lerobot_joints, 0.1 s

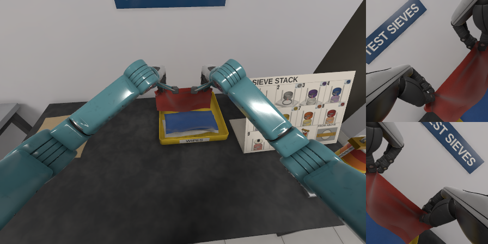R joints 58 13 -42 86 9 -70 38, 670 -87 983, 34 3 -94, 94 8 34, 0, tips 15 38 125, 22 51 126, 5 50 126. L joints 64 16 -52 86 11 -71 48, 669 83 983, 35 -2 -94, -94 6 -35, 0, tips 15 -36 125, 22 -49 125, 3 -47 126. Torso joints 300. Base. Head 0 48. Camera 150 0 1354, 67 0 -74, 0 -100 0
{"right_j1.pos": 58.3, "right_j2.pos": 12.7, "right_j3.pos": -42.4, "right_j4.pos": 86.3, "right_j5.pos": 8.6, "right_j6.pos": -70.4, "right_j7.pos": 38.3, "right_grip.pos": 0, "right_thumb_x.pos": 14.8, "right_thumb_y.pos": 38.3, "right_thumb_z.pos": 125.1, "right_index_x.pos": 22.1, "right_index_y.pos": 50.6, "right_index_z.pos": 125.7, "right_middle_x.pos": 4.6, "right_middle_y.pos": 49.8, "right_middle_z.pos": 125.7, "left_j1.pos": 63.8, "left_j2.pos": 16.4, "left_j3.pos": -52.5, "left_j4.pos": 86.3, "left_j5.pos": 11.4, "left_j6.pos": -70.7, "left_j7.pos": 48.4, "left_grip.pos": 0, "left_thumb_x.pos": 14.6, "left_thumb_y.pos": -36.0, "left_thumb_z.pos": 124.9, "left_index_x.pos": 21.7, "left_index_y.pos": -49.2, "left_index_z.pos": 125.3, "left_middle_x.pos": 3.3, "left_middle_y.pos": -47.2, "left_middle_z.pos": 125.6, "t1.pos": 300.4, "forward.pos": 0.0, "left.pos": 0.0, "turn_left.pos": 0.0, "pan.pos": 0.0, "tilt.pos": 48.1}

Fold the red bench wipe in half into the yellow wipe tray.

{"right_j1.pos": 58.8, "right_j2.pos": 14.1, "right_j3.pos": -41.7, "right_j4.pos": 83.6, "right_j5.pos": 10.9, "right_j6.pos": -65.8, "right_j7.pos": 35.5, "right_grip.pos": 0, "right_thumb_x.pos": 16.0, "right_thumb_y.pos": 52.3, "right_thumb_z.pos": 120.5, "right_index_x.pos": 21.0, "right_index_y.pos": 43.9, "right_index_z.pos": 122.7, "right_middle_x.pos": 4.8, "right_middle_y.pos": 45.1, "right_middle_z.pos": 123.3, "left_j1.pos": 64.6, "left_j2.pos": 13.1, "left_j3.pos": -53.2, "left_j4.pos": 81.8, "left_j5.pos": 8.2, "left_j6.pos": -69.5, "left_j7.pos": 50.2, "left_grip.pos": 0, "left_thumb_x.pos": 15.6, "left_thumb_y.pos": -49.7, "left_thumb_z.pos": 120.5, "left_index_x.pos": 20.1, "left_index_y.pos": -41.0, "left_index_z.pos": 121.6, "left_middle_x.pos": 4.0, "left_middle_y.pos": -43.6, "left_middle_z.pos": 123.8, "t1.pos": 300.4, "forward.pos": 0.0, "left.pos": 0.1, "turn_left.pos": 0.0, "pan.pos": 0.0, "tilt.pos": 48.1}
